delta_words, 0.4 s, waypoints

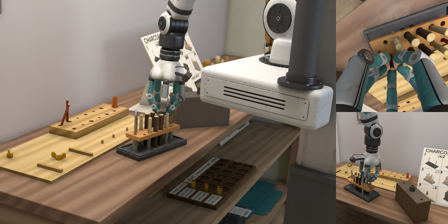R 14 474 1588, -6 100 -7, -93 -3 37, 20, tips 0 -18 147, 17 -6 147, 10 14 147, -11 14 147, -17 -5 147. Base. Camera 580, 2 29 96, 100 -6 0

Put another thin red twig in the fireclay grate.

R left 5 up 45 away 1 tipaway 0 open 3t500499500i500500500m500500500r499502500l498500500 B500500500
